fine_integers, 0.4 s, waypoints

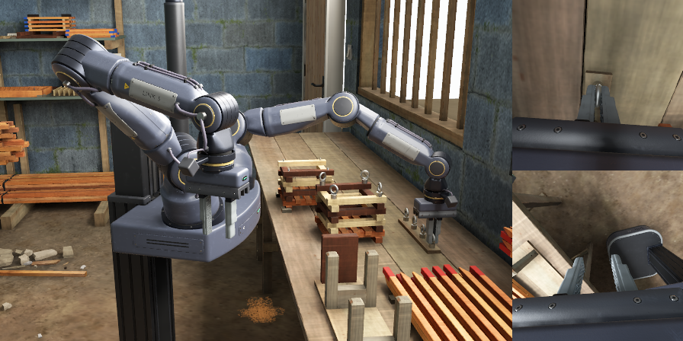R 241 -467 282, 0 0 -100, -99 16 0, 38. L 667 200 38, 0 0 -100, -94 -35 0, 7. Base. Camera 569 -1402 670, -25 93 -27, 97 26 -1
24075,-46678,28243,-20315,23916,-7,3777,66651,19952,3845,-25755,17966,41,661,0,0,0

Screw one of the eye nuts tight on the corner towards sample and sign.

24076,-46664,28250,-20319,23922,-11,3778,66556,19960,5704,-25793,17910,51,0,-7,8,1
